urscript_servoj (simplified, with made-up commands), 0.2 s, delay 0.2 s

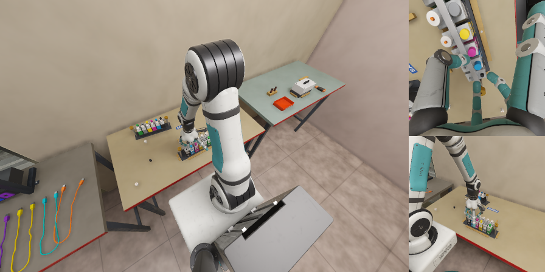R joints 4 20 132 0 28 -110, 442 -25 120, 0 0 -100, -27 96 0, 48, tips 0 -33 146, 107 -35 134, 17 24 147, -20 27 146, -108 -35 134. Torso joints 785. Base. Camera 4 148 861, 49 -31 -82, -53 -85 0
servoj([0.0689, 0.3490, 2.3029, 0.0021, 0.4909, -1.9191])
rq_move(178)
set_thumb([0.000, -0.033, 0.146])
set_index([0.107, -0.035, 0.134])
set_middle([0.017, 0.024, 0.147])
set_ring([-0.020, 0.027, 0.146])
set_little([-0.108, -0.035, 0.134])
set_torso([0.785])
set_base([0.000, 0.000, 0.0000])

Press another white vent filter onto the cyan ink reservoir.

servoj([-0.0602, 0.4155, 2.1306, 0.0103, 0.5916, -1.2800])
rq_move(185)
set_thumb([0.000, -0.030, 0.147])
set_index([0.114, -0.037, 0.127])
set_middle([0.018, 0.024, 0.147])
set_ring([-0.018, 0.024, 0.146])
set_little([-0.112, -0.036, 0.130])
set_base([0.000, 0.000, 0.0004])
